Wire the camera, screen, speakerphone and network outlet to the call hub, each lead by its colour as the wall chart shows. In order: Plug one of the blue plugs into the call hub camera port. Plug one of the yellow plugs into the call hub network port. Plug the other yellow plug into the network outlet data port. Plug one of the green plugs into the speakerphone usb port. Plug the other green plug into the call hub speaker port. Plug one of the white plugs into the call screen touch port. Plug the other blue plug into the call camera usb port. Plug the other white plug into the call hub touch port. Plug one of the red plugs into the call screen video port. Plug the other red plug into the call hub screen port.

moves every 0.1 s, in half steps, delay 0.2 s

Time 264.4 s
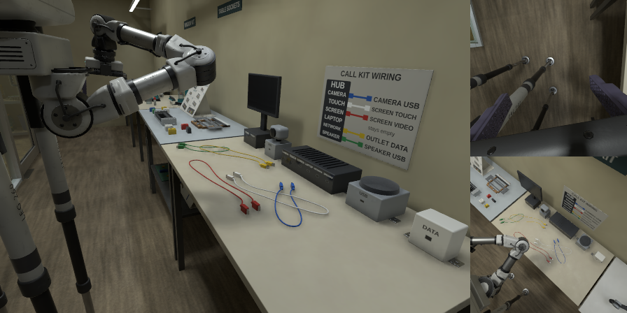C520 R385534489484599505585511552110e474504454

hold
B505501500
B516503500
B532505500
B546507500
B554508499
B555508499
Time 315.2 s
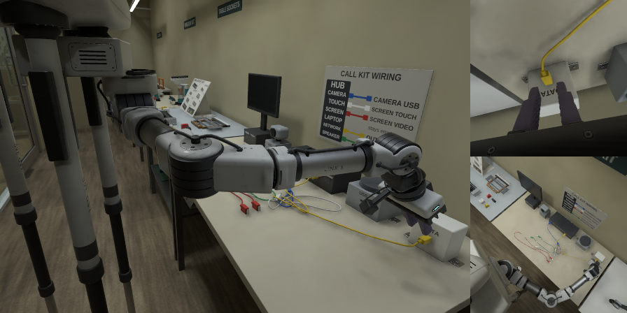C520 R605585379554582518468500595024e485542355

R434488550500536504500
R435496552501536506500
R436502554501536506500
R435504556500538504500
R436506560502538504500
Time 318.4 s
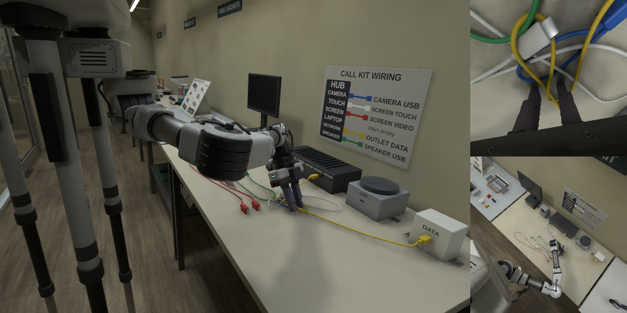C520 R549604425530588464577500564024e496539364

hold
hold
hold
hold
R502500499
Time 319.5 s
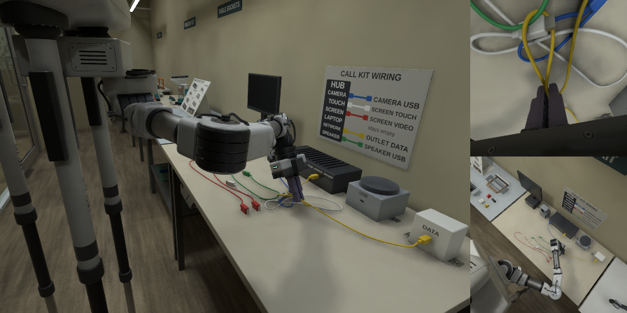C520 R550595424530588464577500564003e495535363

R513444484500488500500
R516444482500484500500
R519444479500482500500
R520446476500480500500
R523446473500476500500e468472477
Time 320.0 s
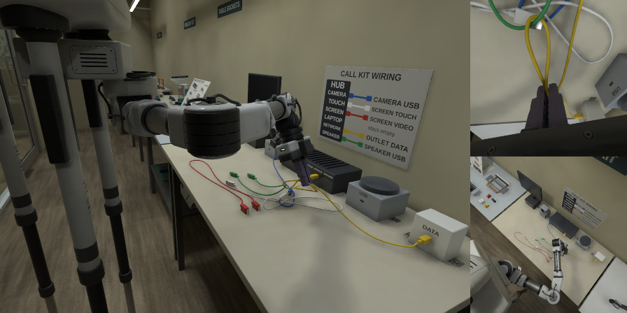C520 R553580420534588467570500571003e491527360

R523446473500474500500e470472480
R523446473500474500500e470480480
R520454476500476500500e474486485
R515468485500484500500
R508484492499492498500
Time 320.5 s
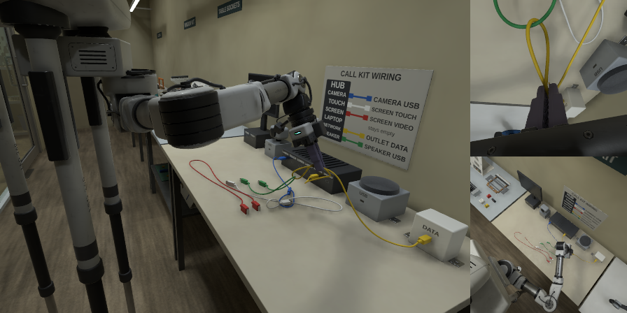C520 R559566413540588476553500585003e483521355

hold
hold
R499500498
hold
hold
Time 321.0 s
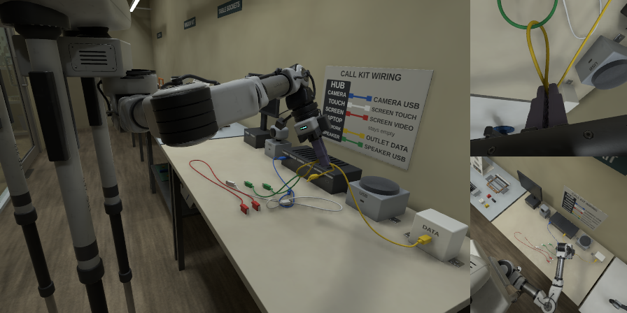C520 R561563411542588478548500588003e481519353

hold
hold
hold
R509516490500486500500
R517532478500470500500
R520544472500464500500
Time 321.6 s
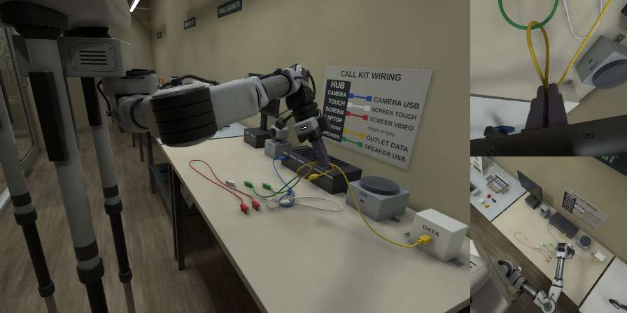C520 R560563411542588478548500588003e480519353

R520550476500466500500e469534478
R514558483500470500500e477532486
R512562486500476500500e479536487
R507564491500480500500
R507562495500484500500
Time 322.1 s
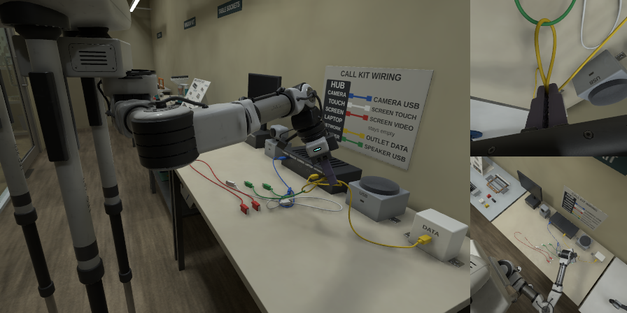C520 R565575406546588490521500598003e473528348

R504562498500486500500
R504560498500488500500e489532496
R503558497500490500500e493526499
R502556499500490500500e493526499
R502554499500490500500e496528502
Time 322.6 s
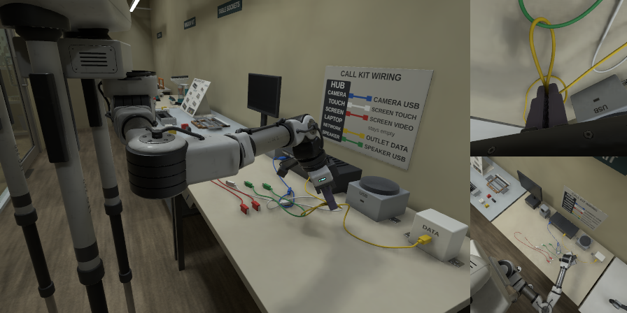C520 R567591404547588497506500600003e470539347

R502548499500490500519e494526501
R502530499e496516500
hold
hold
hold
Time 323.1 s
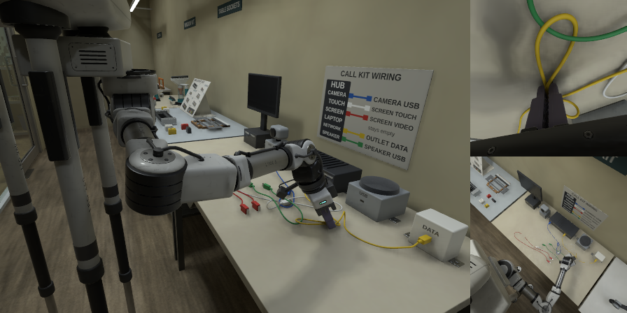C520 R567604404547588501497500600005e469545347

hold
R500496500
R500476500
R500454500
R500444500
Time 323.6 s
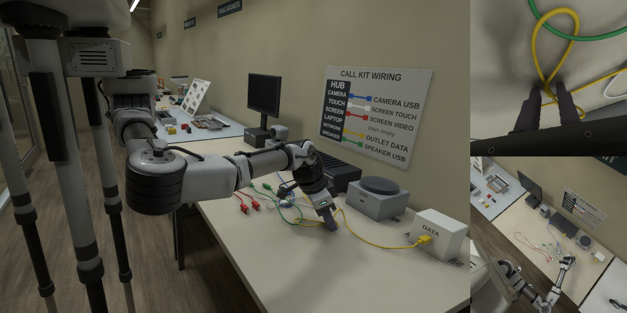C520 R567604404547588501498500600022e469545347

R498450501e501468497
R500468500
R500484500
hold
hold
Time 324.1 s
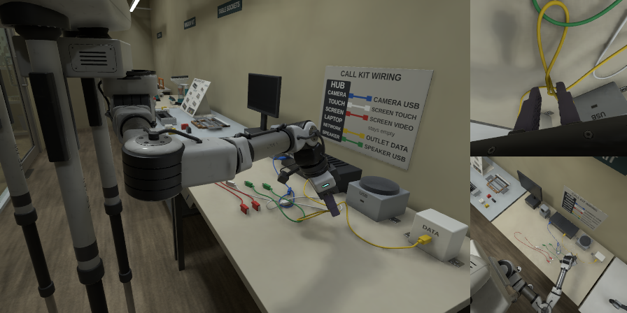C520 R567592404547588501498500600022e469538346

R500500500
hold
hold
R500494500500498500500
R499466503497490499500
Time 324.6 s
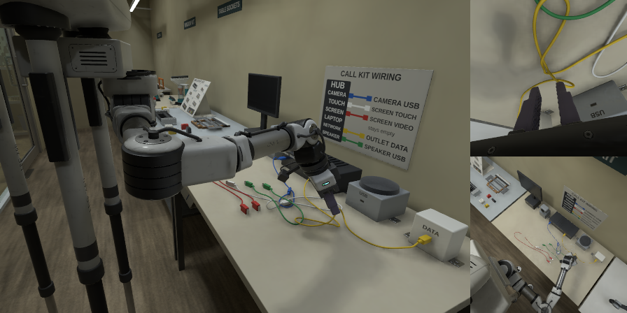C520 R567592404547588501498500600022e469538346

R497440508496480500500
R490446517494472501500
R485468526494466501500
R483484531493464499500e495480498
R481490532493464499500
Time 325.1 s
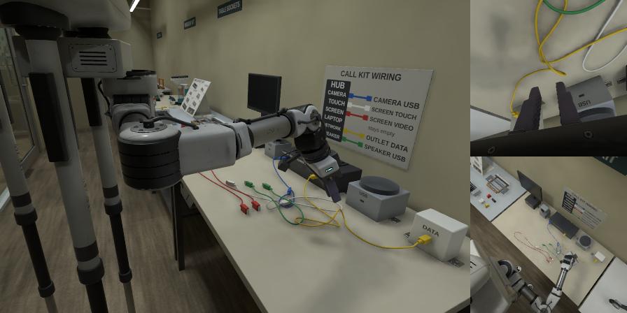C520 R566582406547588504485503599022e469533346

R478494531492464497500
R479496533492464497500
R478498535492462497500
R478500535492462497500
R477502534492464497500e497500497
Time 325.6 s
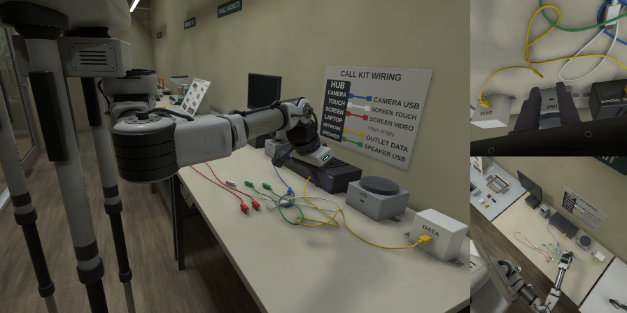C520 R561580414545588513453510588022e468531345

R477502532494464496497e498494501
R477502534494464496497
R477500534493464494500
R477500534495462493500
R477504532496462495500
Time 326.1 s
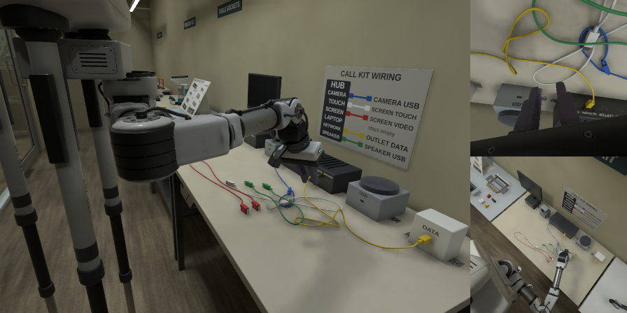C520 R555580423542588522427518566020e467531345

R478504531496464495500
R477502534495464493500e502504499
R476504534497464493500e499502498
R477506532497464493500
R477506532497464493500
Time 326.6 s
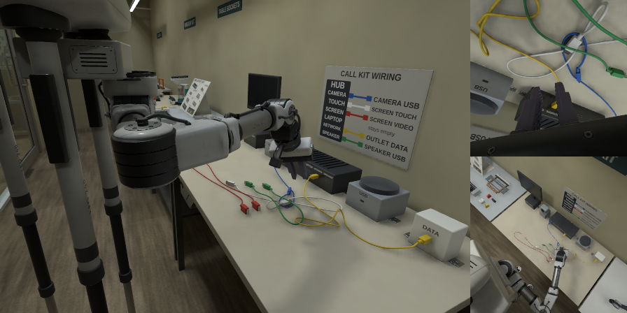C520 R549580432537587532410525536019e467533345

R477504532499462492500
R477504532499462492500
R476506530499464492500
R477508532499464492500e505512502
R476508530501464491500e503512503
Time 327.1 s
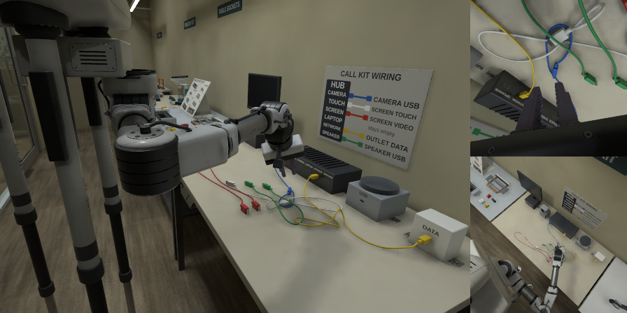C520 R542582441531586542405532504019e468536345

R476508530501464491500e506514504
R476512530501464493500e505520502
R478514529501464493500e509526507
R478516529503464492500e510524509
R478526529503464492500
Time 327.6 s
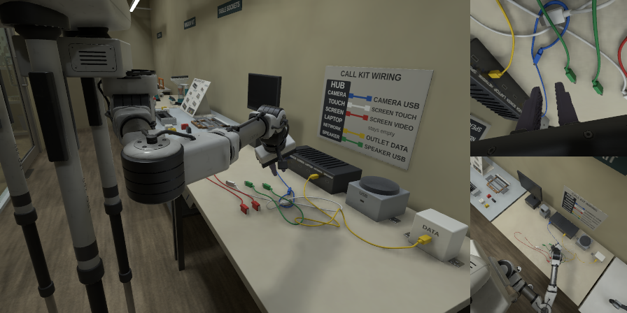C520 R536584449522583551412540472019e469540346

R479538527503466492500
R483548520502472495500
R488552512503480497500
R494538507501488497500
R497518503
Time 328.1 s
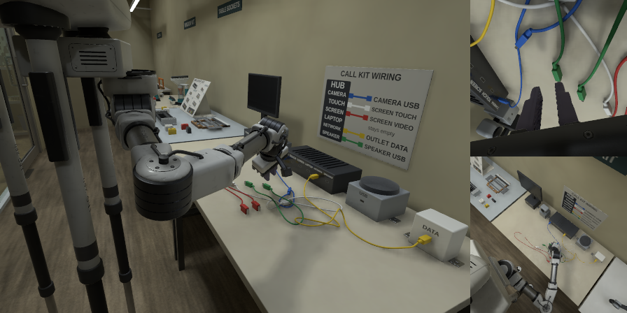C520 R530592456510581558428546448019e472549349

R498506501
hold
hold
hold
R496506506500498500500e502496499
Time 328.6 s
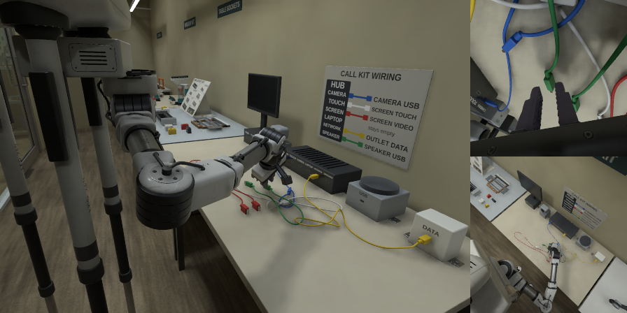C520 R529598457508581558431547445019e471553349

R492512512500494500500
R492516512
R494516507500498500500
R497514503
R498514501
R500510500
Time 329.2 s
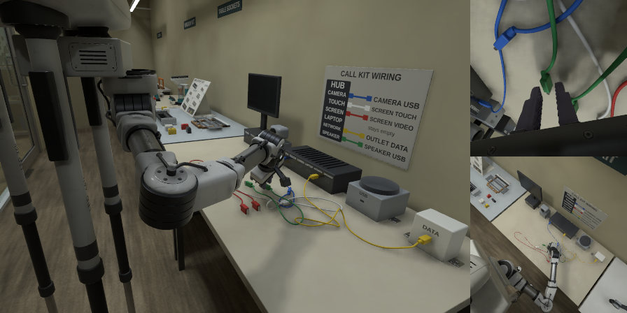C520 R528601459506581559433547443019e472554350

R503508501
R507508506
R510508509
R510508509
R508508508497498503497
